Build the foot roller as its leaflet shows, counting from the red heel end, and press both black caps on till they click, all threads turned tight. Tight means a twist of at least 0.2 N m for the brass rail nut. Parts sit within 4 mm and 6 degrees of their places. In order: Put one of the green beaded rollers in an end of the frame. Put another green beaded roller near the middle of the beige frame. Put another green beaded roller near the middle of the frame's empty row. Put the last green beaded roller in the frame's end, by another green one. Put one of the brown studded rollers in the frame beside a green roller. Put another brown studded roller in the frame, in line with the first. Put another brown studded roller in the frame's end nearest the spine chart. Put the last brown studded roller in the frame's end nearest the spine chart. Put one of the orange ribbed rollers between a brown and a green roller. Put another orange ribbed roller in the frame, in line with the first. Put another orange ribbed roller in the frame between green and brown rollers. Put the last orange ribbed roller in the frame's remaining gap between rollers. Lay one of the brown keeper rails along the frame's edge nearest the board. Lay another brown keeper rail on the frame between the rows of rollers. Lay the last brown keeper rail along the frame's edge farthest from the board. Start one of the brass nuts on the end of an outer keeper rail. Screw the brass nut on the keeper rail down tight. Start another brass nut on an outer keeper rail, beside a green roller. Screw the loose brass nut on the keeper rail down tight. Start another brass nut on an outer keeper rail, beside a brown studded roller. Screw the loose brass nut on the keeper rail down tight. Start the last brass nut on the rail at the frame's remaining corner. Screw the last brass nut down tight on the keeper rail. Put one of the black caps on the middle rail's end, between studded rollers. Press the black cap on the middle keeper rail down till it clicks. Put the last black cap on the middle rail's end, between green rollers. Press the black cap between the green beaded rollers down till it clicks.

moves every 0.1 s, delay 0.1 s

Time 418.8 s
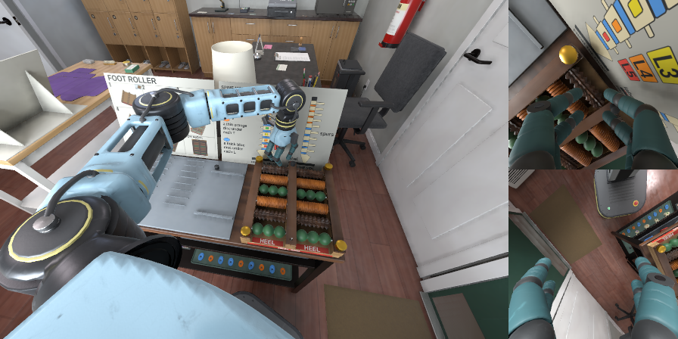C548 R603575246500600500426500567112t519434631i519566631m481566631r481434631e618549176 L520615364501600501575499566028t518522631i519478631m481478631r481522631e446559335 E533549

L428500506499504501500
L428500506499504501500
L428500506499505501500
L429502506500505501500
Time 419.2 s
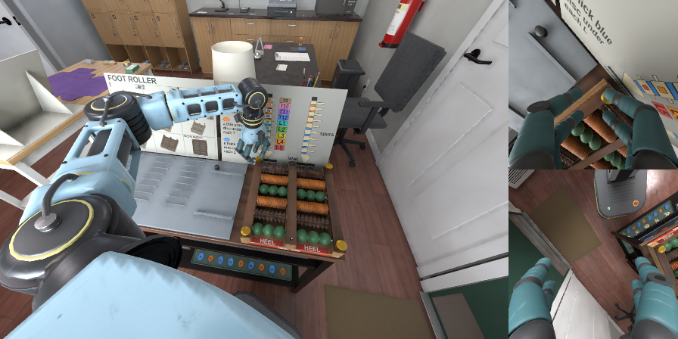C548 R603575246500600500426500567112t519434631i519566631m481566631r481434631e619549176 L497615366501600501578499563028t518522631i519478631m481478631r481522631e426559329 E533549

L430505506500505501500
L438513505500504501500
L453523503
L470527502
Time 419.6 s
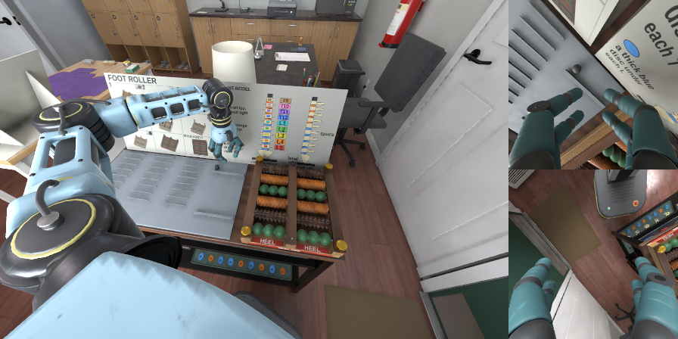C548 R603575246500600500426500567112t519434631i519566631m481566631r481434631e619549177 L473619369501600501581499558028t518522631i519478631m481478631r481522631e413558320 E533549

L485524501
L494516500
L498509499500500500500
hold
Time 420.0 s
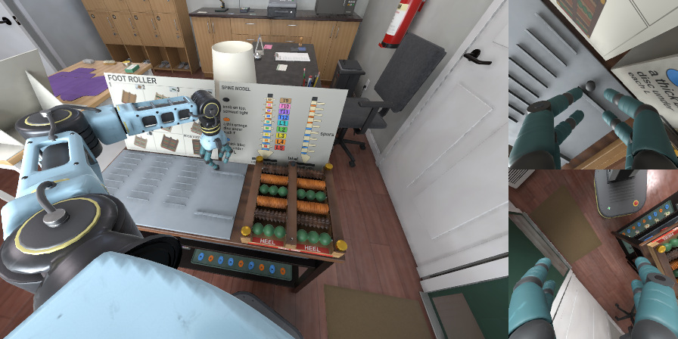C548 R603575246500600500426500567112t519434631i519566631m481566631r481434631e619549176 L469626369500600500582500558028t518522631i519478631m481478631r481522631e412559319 E533549

hold
hold
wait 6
L500500500500495500500m500499500r500501500
L499500500500488500500
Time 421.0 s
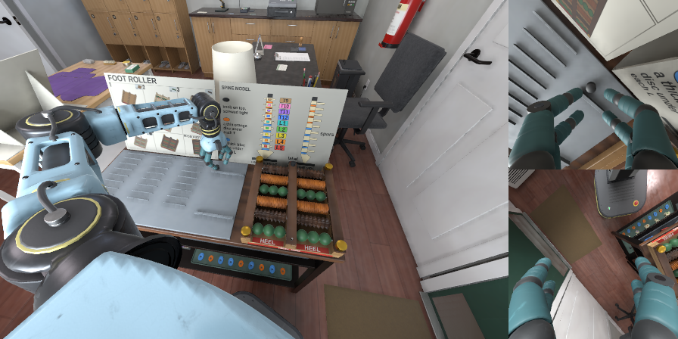C548 R603575246500600500426500567112t519434631i519566631m481566631r481434631e619549177 L469626369500600500581500559028t518522631i519478631m481478631r481522631e412560319 E533549

L499500501500477500500
L499501502500467500500
L499501503500459500500
L499502504500455500500e503497504
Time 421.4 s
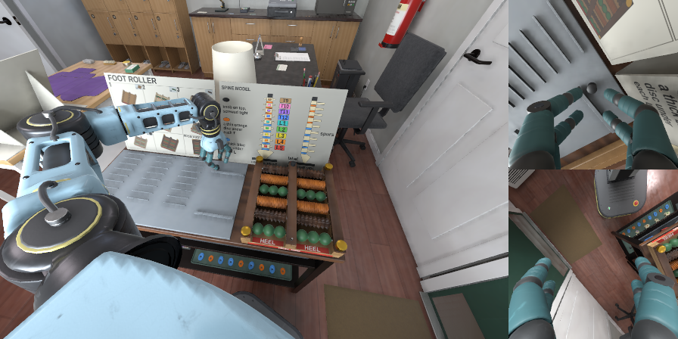C548 R603575246500600500426500567112t519434631i519566631m481566631r481434631e619549177 L469627370500600500557500582028t518522631i519478631m481478631r481523631e412560319 E533549

L498502503500453500500
L498502502501453500500
L498502500501453500500
L498501499500453500500
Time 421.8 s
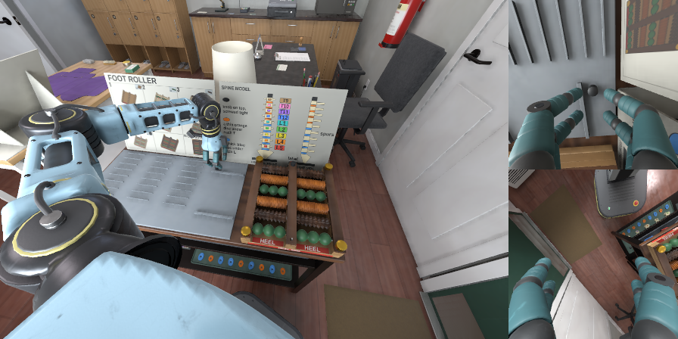C548 R603575246500600500426500567112t519434631i519566631m481566631r481434631e619549176 L468628371500600501505499600028t518522631i519478631m481478631r481523631e412559320 E533549

L498501500500453500500
L498502501500452500500
L499502504500452501500
L499502506500453500500
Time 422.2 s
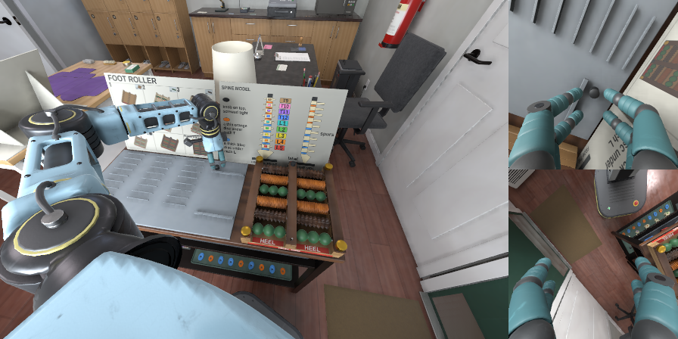C548 R603575246500600500426500567112t519434631i519566631m481566631r481434631e619549177 L468629371500600500451500587028t518522631i519478631m481478631r481523631e413560320 E533549

L500502508500453500500
L500502507500453500500
L499502506500455500500
L499503504500459500500
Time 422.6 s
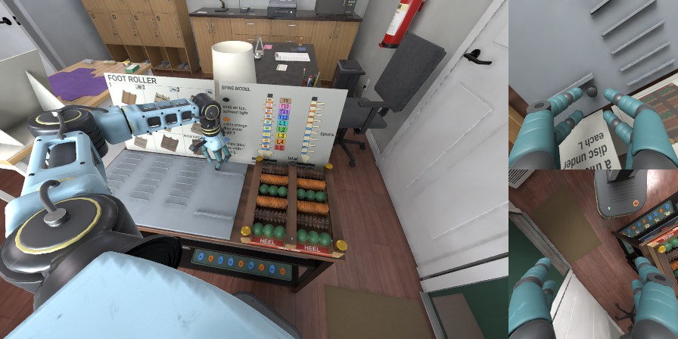C548 R603575246500600500426500567112t519434631i519566631m481566631r481434631e619549176 L468630374500600500413500549028t518522631i519478631m481478631r481523631e414560321 E533549

L499505504501468500500
L499509503501478500500
L499511502
L499511501500495500500
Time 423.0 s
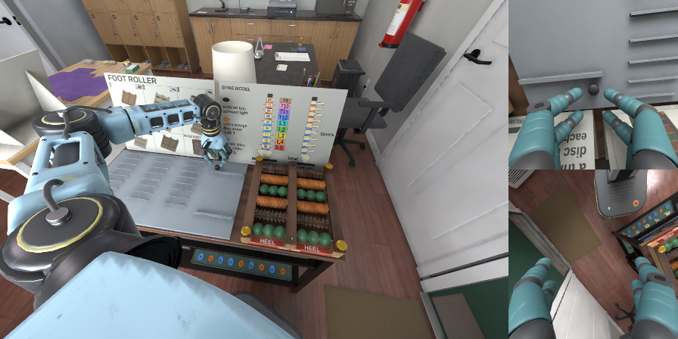C548 R603575246500600500426500567112t519434631i519566631m481566631r481434631e619549177 L467632375500600500402500522028t518522631i519478631m481478631r481523631e415561322 E533549

L500508500
L500505499
hold
hold
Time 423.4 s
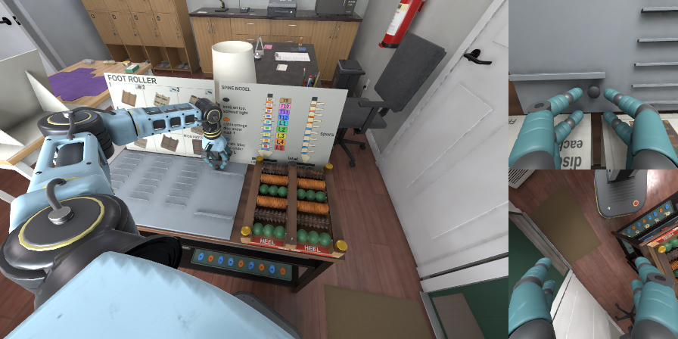C548 R603575246500600500426500567112t519434631i519566631m481566631r481434631e619549176 L467635376500600500402500519028t518522631i519478631m481478631r481523631e416562322 E533549

hold
Lt500495500i500506500m500506500r500495500
Lt500498500i500503499m500502499r500498500
Lt500496499i500508498m500507498r500493498
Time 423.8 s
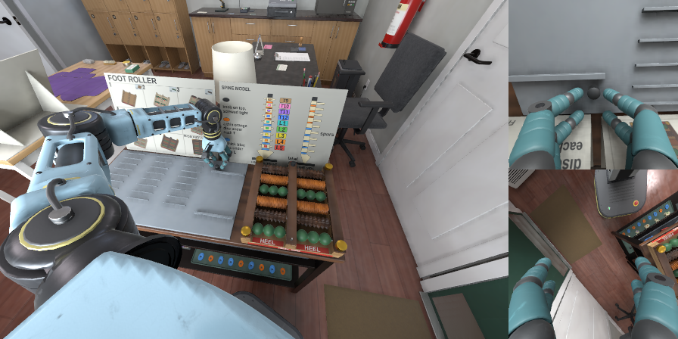C548 R603575246500600500426500567112t519434631i519566631m481566631r481434631e619549176 L467635376500600500402500519022t518519631i519481631m481480631r481520631e416562322 E533549

Lt500496500i500505500m500505500r500496500
Lm500503501
Li500503501m500503501r500498501
Lt500502500i500498500m500504500r500497500
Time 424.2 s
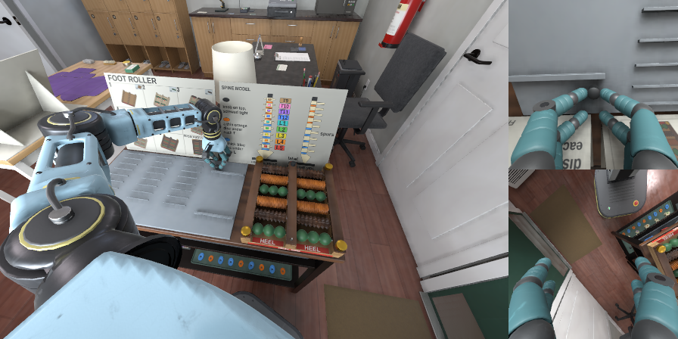C548 R603575246500600500426500567112t519434631i519566631m481566631r481434631e619549177 L467635376500600500402500519016t518516631i519485631m481485631r481516631e416562322 E533549

Lm500504500r500496500
Lt501500500i500501499m500501500r500498500
Lt500496499i500507498m500504498r500497499
Lt500492498i500512496m500508496r500493497
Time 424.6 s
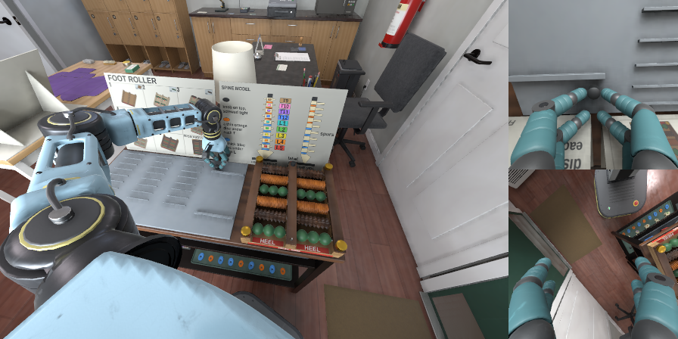C548 R603575246500600500426500567112t519434631i519566631m481566631r481434631e619549176 L467635376500600500402500519016t519517631i519485631m481488631r481513630e416562322 E533549

Lt500501500i500499500m500500501r500501500
Lt500498500i500503499m500503500r500497500
Lt500495498i500509497m500506498r500494498
L500497500t500492497i500512495m500510495r500490496
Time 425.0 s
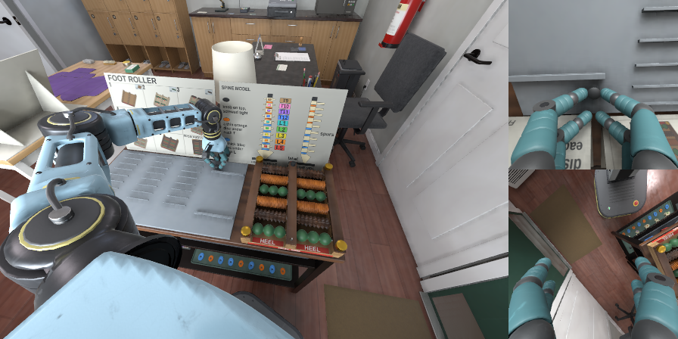C548 R603575246500600500426500567112t519434631i519566631m481566631r481434631e619549176 L467635376500600500402500519014t518516631i519486630m481493629r481509629e416562322 E533549

L500487499m500508496
L501474498t500492497i500512495m500507497r500493497
L505458493i500512496
L511449487500501500500t500493498
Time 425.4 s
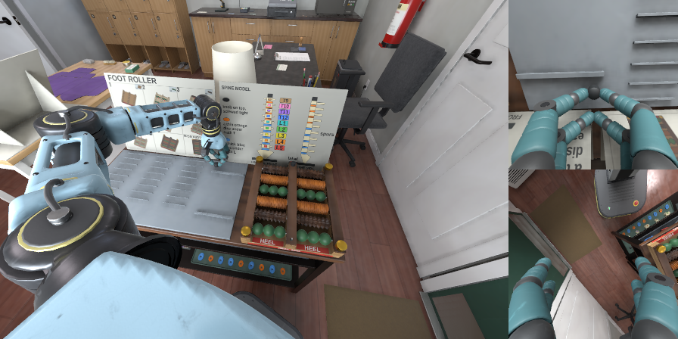C548 R603575246500600500426500567112t519434631i519566631m481566631r481434631e619549176 L468628375500600500402500519013t518515630i519486630m481495628r481507628e414560321 E533549

L516456480500506500500
L522469474500512500500e500492501
L530483465499518501500e503494504
L537492457499522500500
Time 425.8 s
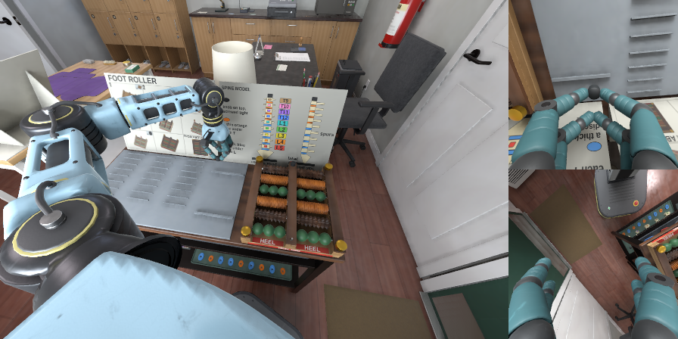C548 R603575246500600500426500567112t519434631i519566631m481566631r481434631e619549177 L477615366499600501406499533013t518516630i519486631m481495628r481507628e414558321 E533549

L542497450499524500500
L545499447499525500500
L546499445499525500500
L547500444499525500500
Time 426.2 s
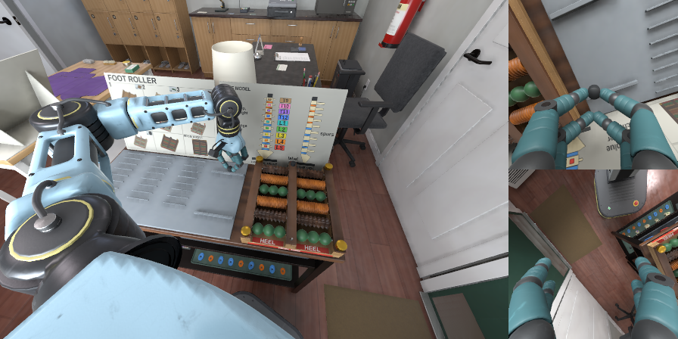C548 R603575246500600500426500567112t519434631i519566631m481566631r481434631e619549177 L490615351499600501417499556013t518516630i519486631m481495628r481507628e418558324 E533549

L547500444499525500500
L547500444499525499500e536500519
L547500444499525499500
L547499444499525499500
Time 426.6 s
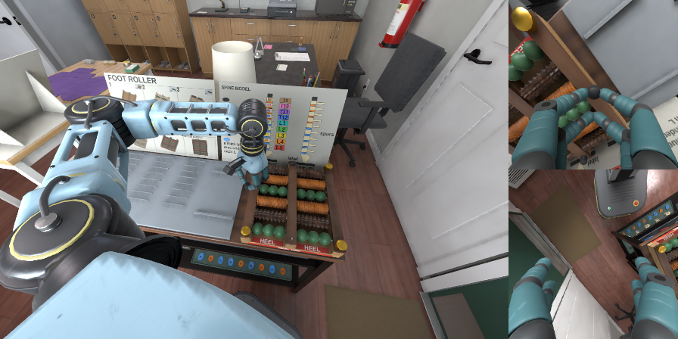C548 R603575246500600500426500567112t519434631i519566631m481566631r481434631e619549177 L506615332499600501436499577013t518516630i519486631m481495628r481507628e430558331 E533549

L547500444499524499500
L547500444499524499500
L547500444499525499500
L546500445500524499500e567499504
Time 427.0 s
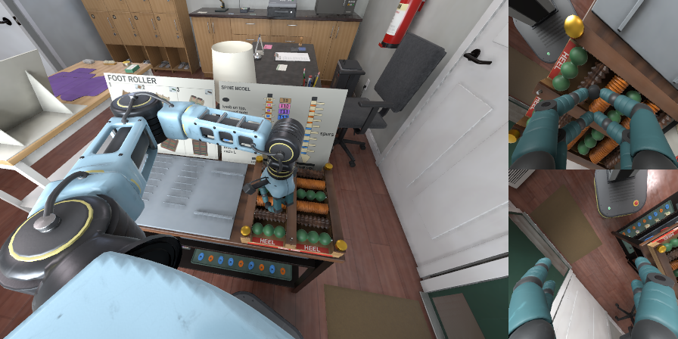C548 R603575246500600500426500567112t519434631i519566631m481566631r481434631e618549177 L524615312499600501464499593013t518516630i519486631m481495628r481507628e449559336 E533549

L541499449500522499500e560500500
L535500456499519499500e553499496
L524501470499513499500e537501495
L513504482499508499500e521504496
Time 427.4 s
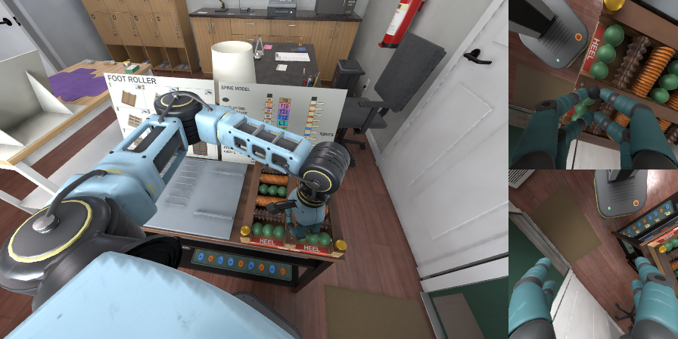C548 R603575246500600500426500567112t519434631i519566631m481566631r481434631e618549177 L534615299499600501482499598013t518516630i519486631m481495628r481507628e467559335 E533549

L505503492e509502498
Le503503499
L500501499
hold
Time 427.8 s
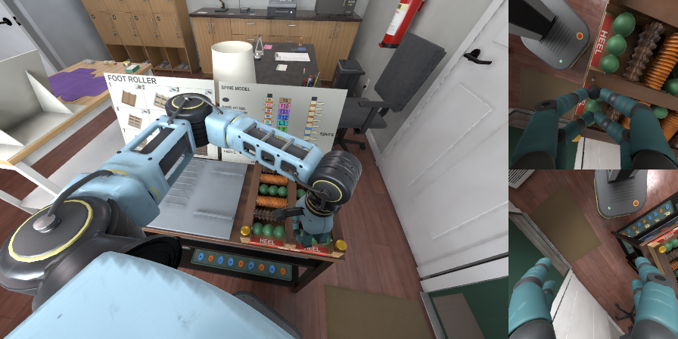C548 R603575246500600500426500567112t519434631i519566631m481566631r481434631e618549177 L536616297500600501485499599013t518516630i519486631m481495628r481507628e470560335 E533549

hold
hold
hold
hold
hold
L498500500
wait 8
L496505499
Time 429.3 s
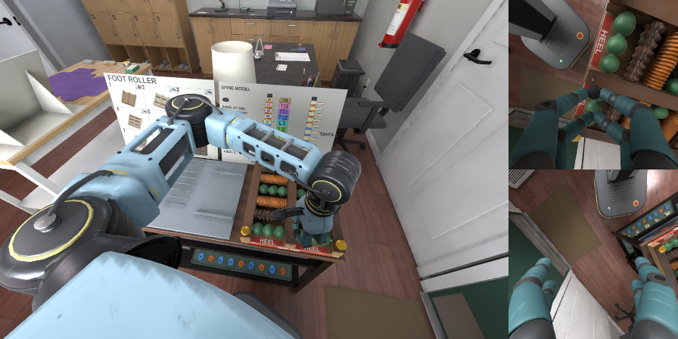C548 R603575246500600500426500567112t519434631i519566631m481566631r481434631e618549177 L536616297500600500485500599013t518516630i519486631m481495628r481507628e469560335 E533549

L493509498
L491511497
L492509497
L495507498
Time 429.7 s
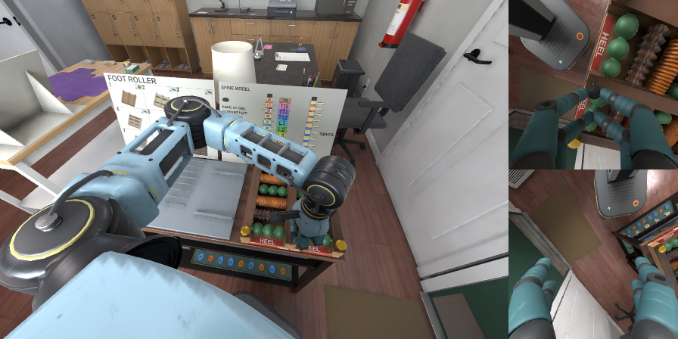C548 R603575246500600500426500567112t519434631i519566631m481566631r481434631e618549177 L534619297500600500485500599013t518516630i519486631m481495628r481507628e468562335 E533549

L497506499
L498507499
L499508500
L499506500
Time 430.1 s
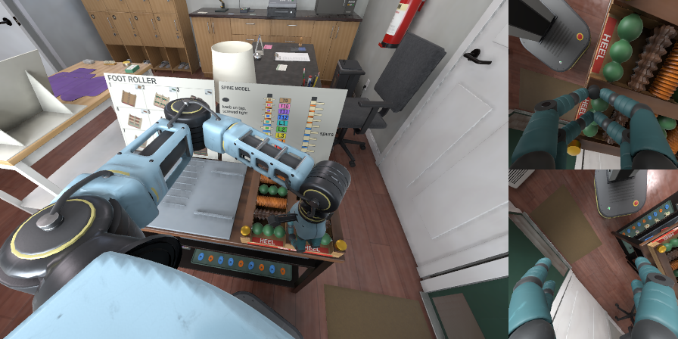C548 R603575246500600500426500567112t519434631i519566631m481566631r481434631e618549177 L533622296500600500485500599013t518516630i519486631m481495628r481507628e467563335 E533549

L499504500
hold
hold
hold
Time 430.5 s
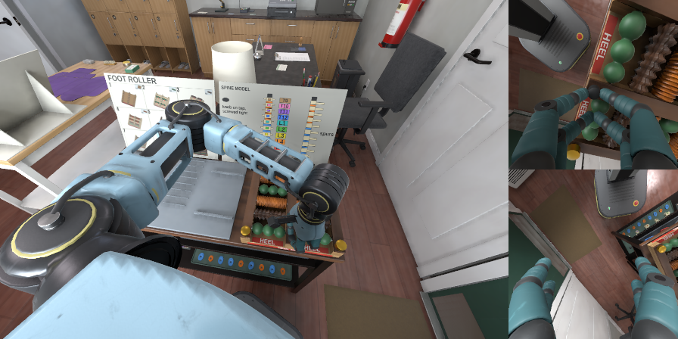C548 R603575246500600500426500567112t519434631i519566631m481566631r481434631e618549177 L533623296500600500485500599013t518516630i519486631m481495628r481507628e467563335 E533549

Lt500494498i499509496m500505498r500495498
Lt500498499i500503499m500502499r500498499
Lt500501500i500499500m500499500r500501500
L499499500t500503500i500497500m500497500r500503500
L499496500t500504500i500496500m500496500r500504500
L499492500
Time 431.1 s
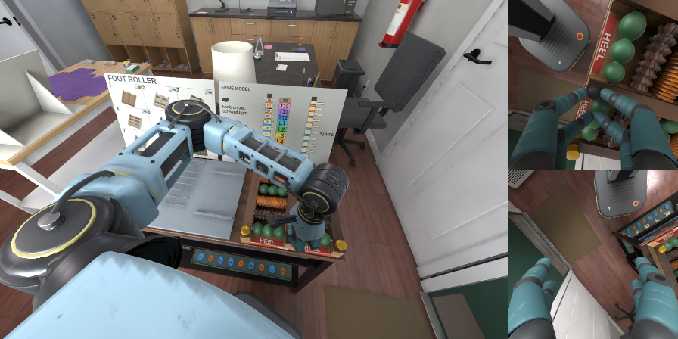C548 R603575246500600500426500567112t519434631i519566631m481566631r481434631e618549177 L533623296500600500485500599018t518518630i519484631m481493629r481509629e467563335 E533549

L498490500t500501500i500497500m500492501r500506501
L498489501m500491501r500507501
Lm500491502r500507502
Li500499500
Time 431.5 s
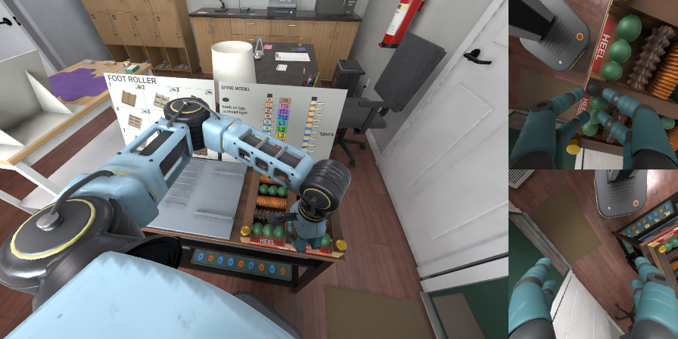C548 R603575246500600500426500567112t519434631i519566631m481566631r481434631e618549177 L533620297500600500485500599023t518520630i519481631m481485630r481515629e467562335 E533549

L499498500r500503501
Lt500500501
Lm500499500
Lr500501500
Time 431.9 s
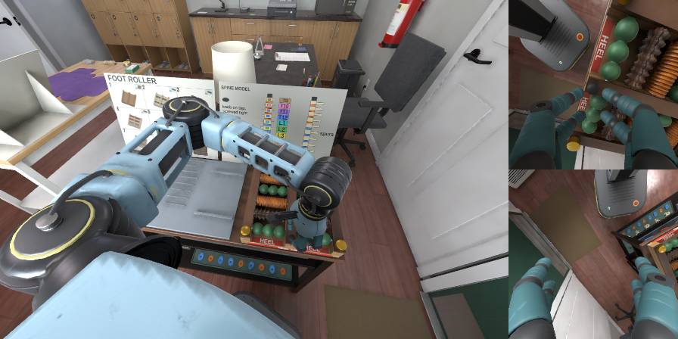C548 R603575246500600500426500567112t519434631i519566631m481566631r481434631e618549177 L533619297500600500485500599023t518520631i519480631m481480631r481520631e467562335 E533549

Lm500499500
hold
Lt500494499i500505500m500504500r500496500
hold
Lt500495500m500504500
Lt500496500i500505500m500504500r500496500
Lt500496500i500505500m500504500r500496500
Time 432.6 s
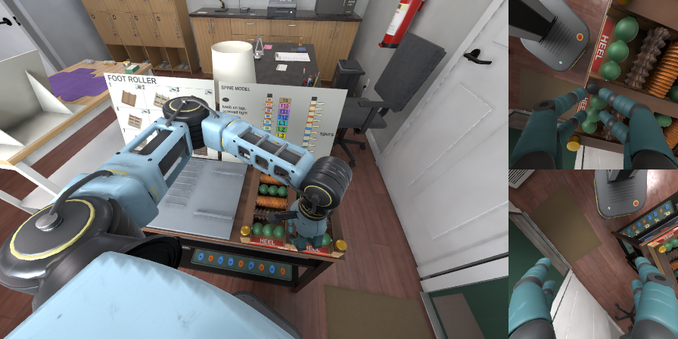C548 R603575246500600500426500567112t519434631i519566631m481566631r481434631e618549177 L533619297500600500485500599013t518514631i519485631m481484631r481516631e467562335 E533549

Lt500496500m500504500r500496500
L499501500i500504500m500504500r500496500
L499503500t500498499i500504499m500503499r500497499
L499505499t500491496i500514494m500514494r500486494
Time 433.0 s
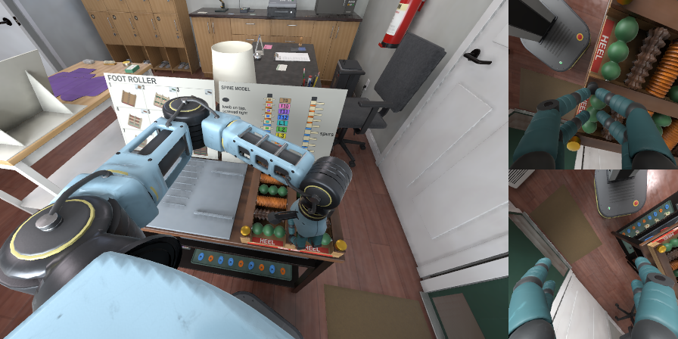C548 R603575246500600500426500567112t519434631i519566631m481566631r481434631e618549177 L533619297500600500485500599003t518510631i519490631m481489631r481511631e467562335 E533549

L499507499t500497499i500504498m500504498r500496498
L499508499t500493497i500511495m500511495r500489495
L498509500t500499500i500502500m500501500r500499500
L498510500t500498499i500504499m500503499r500497499
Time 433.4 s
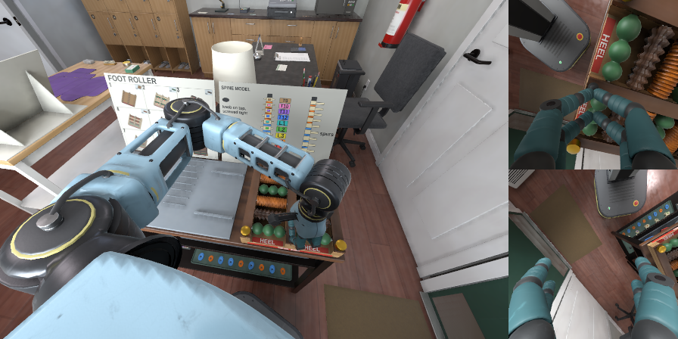C548 R603575246500600500426500567112t519434631i519566631m481566631r481434631e618549177 L533621297500600500485500599000t518507629i519494629m481494629r481506629e468563335 E533549

hold
L498509501500500500500
hold
Lt500497500
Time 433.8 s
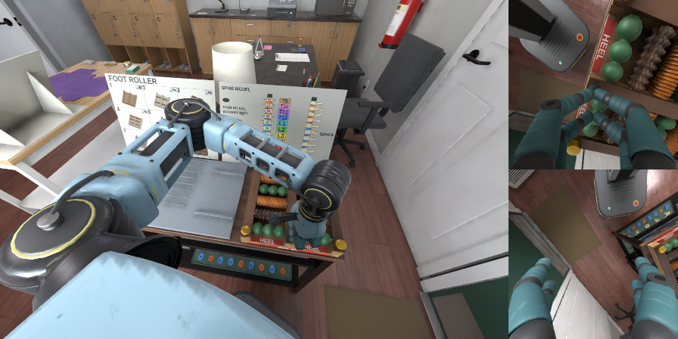C548 R603575246500600500426500567112t519434631i519566631m481566631r481434631e619549177 L533621297499600500485499599000t518507629i519494628m481493629r481507629e468563336 E533549

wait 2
L498505501t500499500i500502500m500502499r500499499
L498501500t500505501i500496501m500495501r500505501
L498500500t500511502i500488503m500489502r500511502
L498499500t500513502i500486503m500487502r500513502
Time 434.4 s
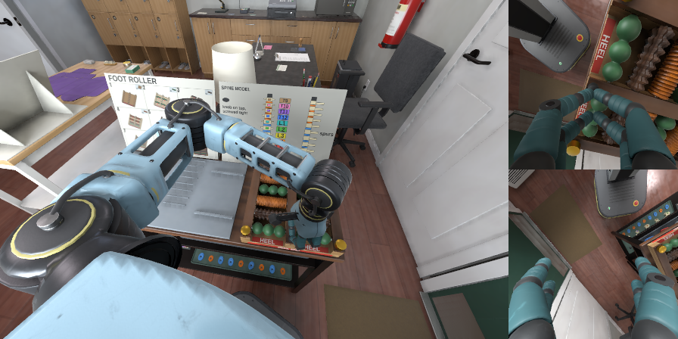C548 R603575246500600500426500567112t519434631i519566631m481566631r481434631e618549177 L533621297499600500485500599000t518509630i519493628m481491629r481509629e468563335 E533549

L499498500i500486502
L499498499i500493501
L499501499
L499504500
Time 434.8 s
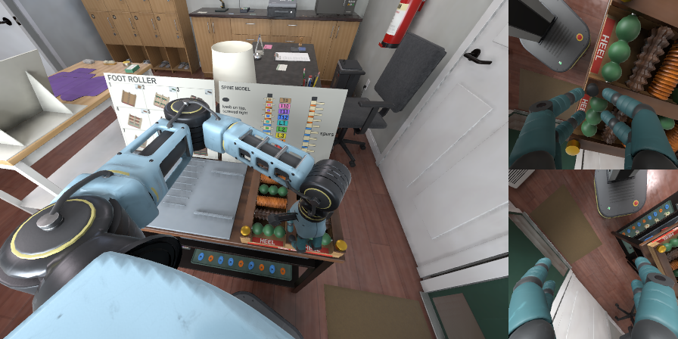C548 R603575246500600500426500567112t519434631i519566631m481566631r481434631e618549177 L533621297500600501485499599025t518521631i519479631m481480631r481520631e467563335 E533549

L499507500
L499508500i500501500
hold
L499503500
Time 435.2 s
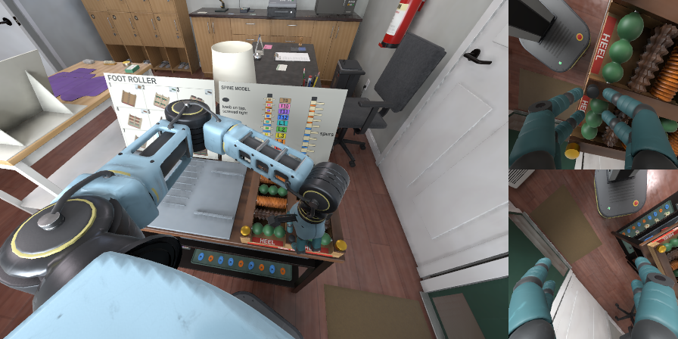C548 R603575246500600500426500567112t519434631i519566631m481566631r481434631e618549177 L533623297500600500485500599025t518521631i519479631m481480631r481521631e467564335 E533549

hold
hold
hold
Lt500494500i500506500m500505500r500495500
hold
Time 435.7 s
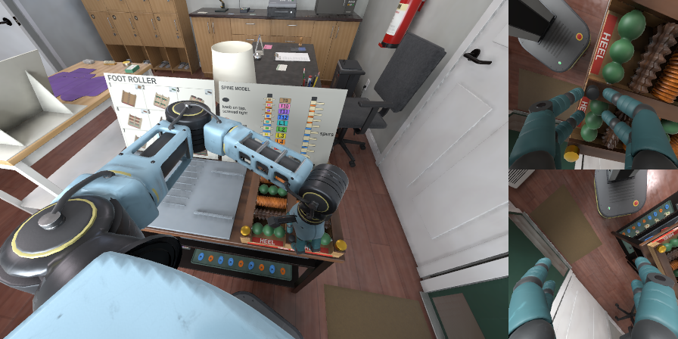C548 R603575246500600500426500567112t519434631i519566631m481566631r481434631e618549177 L533623297500600501485499599024t518520631i519480631m481480631r481521631e467564335 E533549

Lt500494500i500506500m500505500r500495500
Lt500496500i500501500m500505500r500495500
Lt500495498i500509496m500507497r500492497
Lt500486493i500523489m500520490r500478490
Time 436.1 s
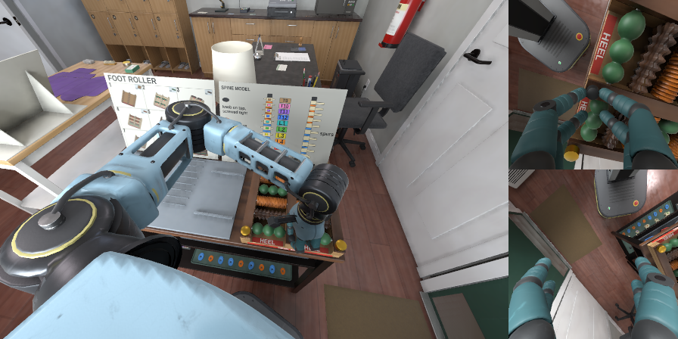C548 R603575246500600500426500567112t519434631i519566631m481566631r481434631e618549177 L533623297500600501485499599015t518514631i519483632m481487631r481517631e467564335 E533549

Lt500481489i500532482m500527484r500470483
Lt500483492i500529485m500519490r500479489
L499498499i500528486m500515492r500484492
L499496499t500482492i500530484m500516491r500483490
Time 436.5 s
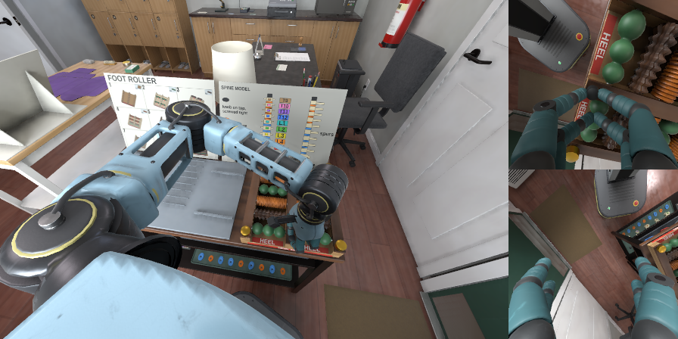C548 R603575246500600500426500567112t519434631i519566631m481566631r481434631e618549177 L533624297500600500485499599011t518513630i519485631m481496627r481506627e467564335 E533549

hold
Lt500482492i500528485r500483491
Lt500483492i500527486m500514492r500484491
Lt500484493i500526487m500514493r500485492
hold
Li500525487m500513493r500486492
Lt500485493i500525488m500512493r500487493
Lt500485494i500524489m500511494r500487494
Lt500492497i500513495m500506497r500493497
Lt500499500i500500499m500501500r500500499
Lt500502500i500498500m500498500r500502500
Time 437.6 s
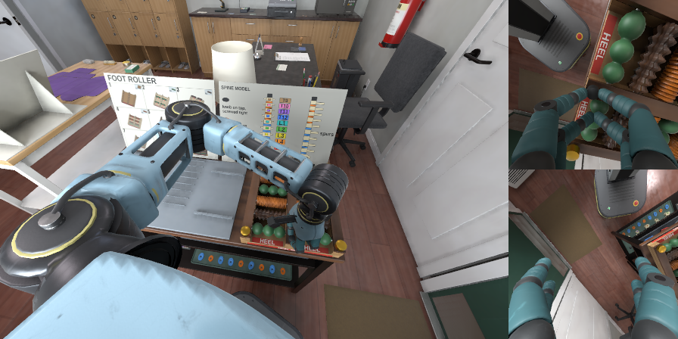C548 R603575246500600500426500567112t519434631i519566631m481566631r481434631e618549176 L533623297500600501485500599014t518514631i519484631m481495627r481507628e467564335 E533549

Lt500504500i500496500m500496500r500504500
Lt500507499i500494499m500490501r500508501
Lt500507500m500488503r500510502
L498494500t500504500i500497500m500489503r500509502
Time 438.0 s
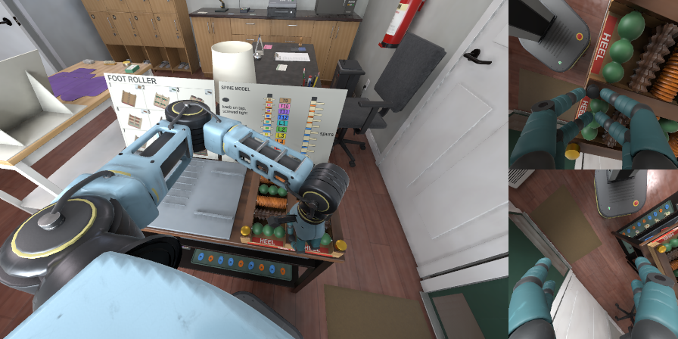C548 R603575246500600500426500567112t519434631i519566631m481566631r481434631e618549177 L533623297500600500485499599026t518521631i519479631m481487629r481514629e467563335 E533549

L498485500m500492502r500507502
L493475504m500495501
L482468511
L470465519m500498501
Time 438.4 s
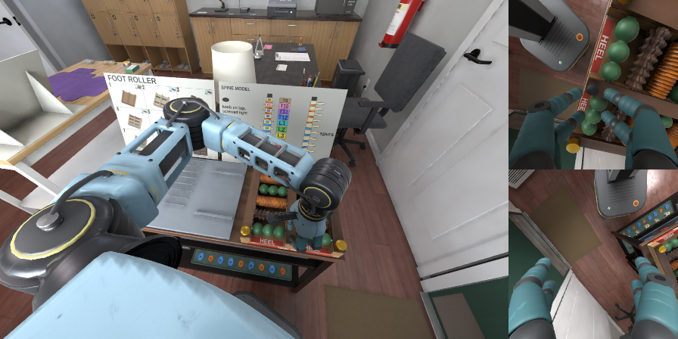C548 R603575246500600500426500567112t519434631i519566631m481566631r481434631e618549177 L531616298500600501485499599028t518522631i519478631m481480631r481521631e464560336 E533549

L461465526
L456466529r500501500
L455467529
L458470527e447487492
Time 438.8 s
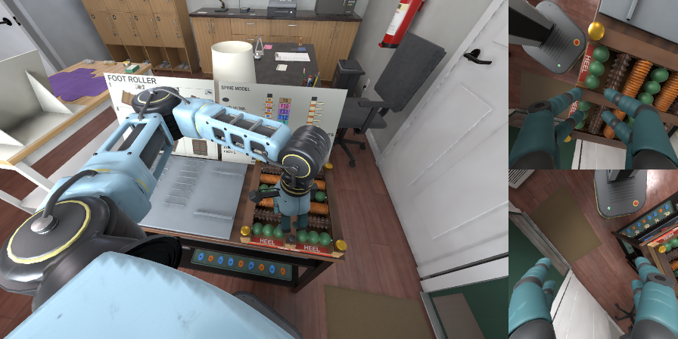C548 R603575246500600500426500567112t519434631i519566631m481566631r481434631e618549177 L520605306501600501485500599028t518522631i519478631m481478631r481521631e447555335 E533549

L463474523e455488490
L471480518
L480486512
L488491508
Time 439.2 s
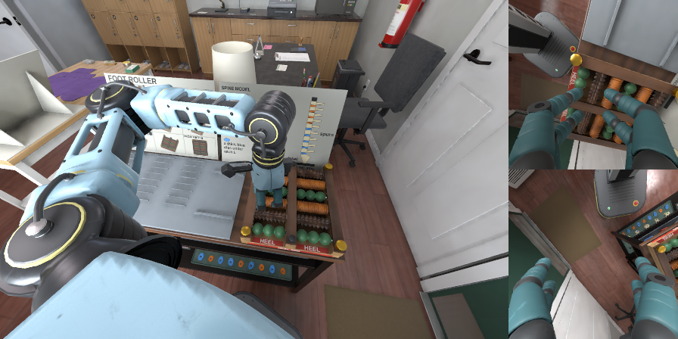C548 R603575246500600500426500567112t519434631i519566631m481566631r481434631e619549177 L508597313501600501485500599028t518522631i519478631m481478631r481522631e434552332 E533549

hold
L497498502
L498499500
hold
